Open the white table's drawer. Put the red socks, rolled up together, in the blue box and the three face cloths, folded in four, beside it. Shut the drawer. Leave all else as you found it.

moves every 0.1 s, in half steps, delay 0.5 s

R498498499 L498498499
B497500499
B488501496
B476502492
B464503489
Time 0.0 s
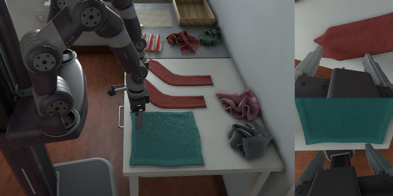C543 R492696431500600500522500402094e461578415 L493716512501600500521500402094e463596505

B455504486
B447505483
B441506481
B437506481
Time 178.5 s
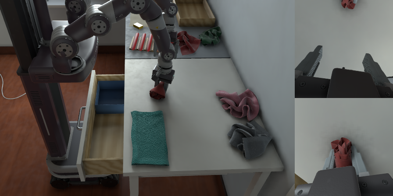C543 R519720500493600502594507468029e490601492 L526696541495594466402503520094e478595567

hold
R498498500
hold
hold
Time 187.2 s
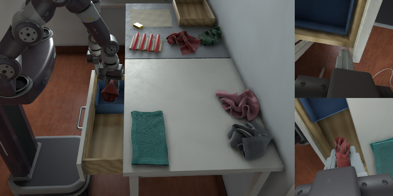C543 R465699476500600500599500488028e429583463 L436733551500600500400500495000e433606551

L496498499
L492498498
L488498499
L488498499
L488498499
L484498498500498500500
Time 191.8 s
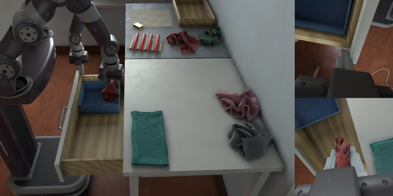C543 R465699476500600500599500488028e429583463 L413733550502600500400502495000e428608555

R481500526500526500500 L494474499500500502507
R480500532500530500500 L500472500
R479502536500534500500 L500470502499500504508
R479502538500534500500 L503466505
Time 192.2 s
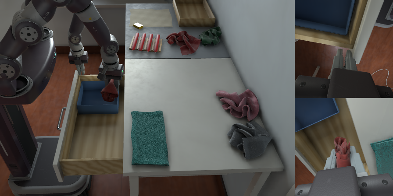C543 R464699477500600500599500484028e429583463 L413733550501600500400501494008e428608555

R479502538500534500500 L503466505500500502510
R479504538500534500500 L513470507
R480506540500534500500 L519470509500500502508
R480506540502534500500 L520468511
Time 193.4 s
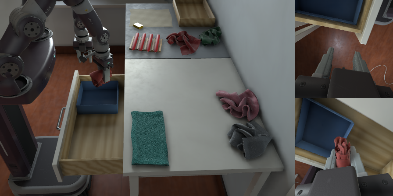C543 R452703502500600499562499422028e424585479 L421714556499600499400499494055e418588555

R485538538502534500500 L534468521500502500507
R486546534502532500500 L534472521500504500500
R487546530502530500500 L530476520500504500503
R489540522500524498500 L525480514
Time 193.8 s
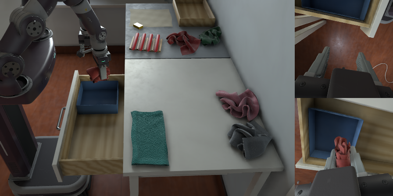C543 R448707511500600499540499408028e422589486 L428707560499600499400499494070e414583555

R492530517500516498500 L518484510
R494514507502508500500 L509490504
R496502501
hold
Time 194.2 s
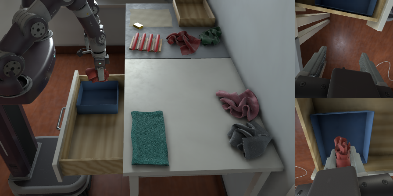C543 R445716519500600499516499401028e422596493 L435701565499600499400499497080e412579555

hold
hold
hold
R501498496
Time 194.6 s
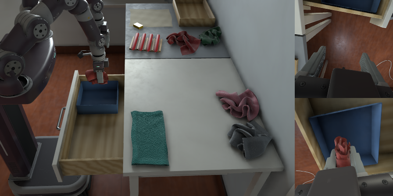C543 R443722522500600500506500400028e423602498 L439699567499600499400499497080e412579556

hold
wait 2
R499498498500502498500
hold
R498498500500500500500
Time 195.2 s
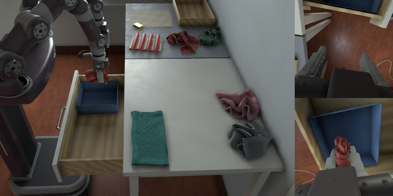C543 R443722522500600500506500400028e423602497 L439699567499600499400499497080e412579556

R498500500
R498508501502500500500
R497514505504502501500
R498522508506502499500
R498528510506500499500
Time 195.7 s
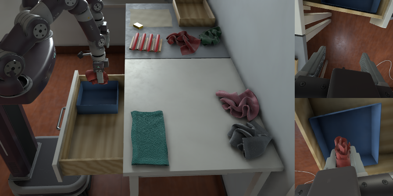C543 R443722522500600500505500400028e423602497 L439699567499600499400499497080e412579556

R498532510506500499500
R496532507508500500500
R496534507508500500500
R498534508510500500500
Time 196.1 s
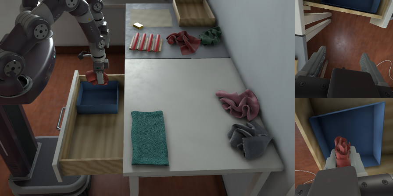C543 R443725523500600502505502400028e424605498 L439699567499600499400499497080e412579556

R499534506510500500500
R499534506512502501500
R499534506515502499500
R501532506515500499500
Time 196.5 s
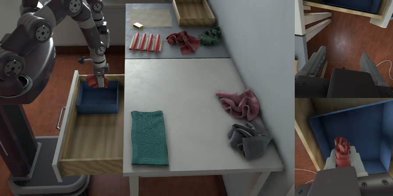C543 R443732525500600506505506400028e425609500 L439699567499600499400499497080e412579556

R501530504513500499500
R500528500513500499500
R500522490513500499500
R502516482513500499500
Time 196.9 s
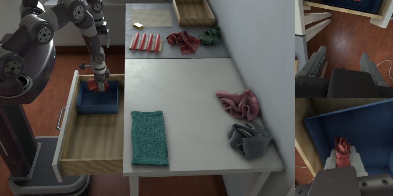C543 R443740527499599514504514401028e428616501 L439699567499600499400499497080e412579556

R500512482510500500500
R498508483
R498502491502500500500
hold
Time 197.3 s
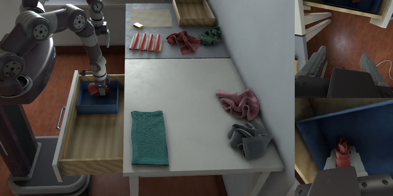C543 R443747527500598522504522403028e428624498 L439699567499600499400499497080e412579556

hold
hold
hold
hold
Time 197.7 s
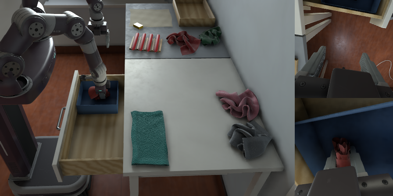C543 R443750523499596527504527404028e427629491 L439699567499600499400499497080e412579556

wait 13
R497498495500498500505
R498498491500498500518e505498497
R499498487e506496493
R498496483500500500514e506496493 Le500500500
R498494483
R498494483498498500513
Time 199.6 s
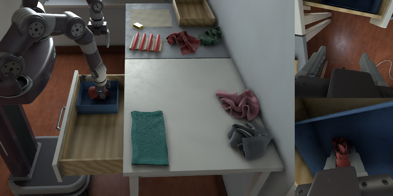C543 R443750523499596527504527404028e427629491 L439699567499600499400499497080e412579556

R498494481496498499500
R500494482496500501508
R500492484496500501500
R499490485494500499500
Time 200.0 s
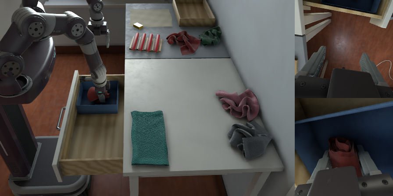C543 R443750521499596527505527404060e428628490 L439699567499600499400499497080e412578556

R497488485494500499500
R497486487494500501500
R498488491494500501500
R499492494
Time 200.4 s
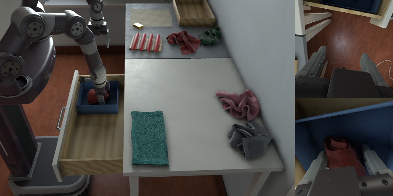C543 R443749517498597525506525403081e429626488 L439699567499600499400499497080e412579556

R499496496498500500500
hold
hold
R499498498
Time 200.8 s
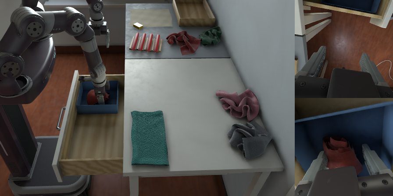C543 R443746515499598521506521402081e429623489 L439699567499600499400499497080e412579556

hold
hold
hold
hold
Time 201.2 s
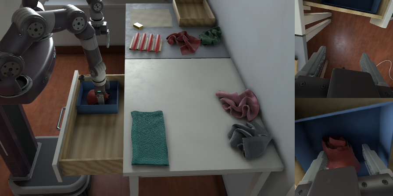C543 R443745514499598519506519402081e430621490 L439699567499600499400499497080e412579556

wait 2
R499488494496500499500
R498476489492502500497
R499462487490502500497
R499452485488500499495
R499448487487500501500
R497452487487500501495
R497454487488500499500
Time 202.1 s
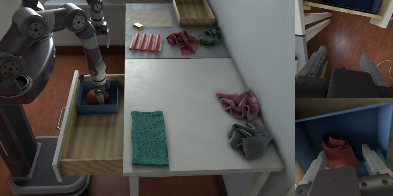C543 R443743513499599517506517402081e430620490 L439699567499600499400499497080e412579556

R499448487490500500494
R502446484490500500500
R509446481492500498495
R511446478
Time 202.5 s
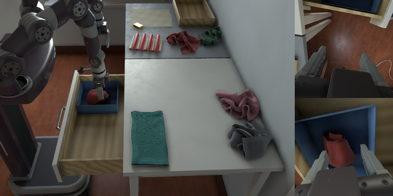C543 R444733511499600509505509401069e432609493 L439699567499600499400499497080e412578556

R514446477498502501497
R511456478496500501500
R510468482
R505482489498500500500
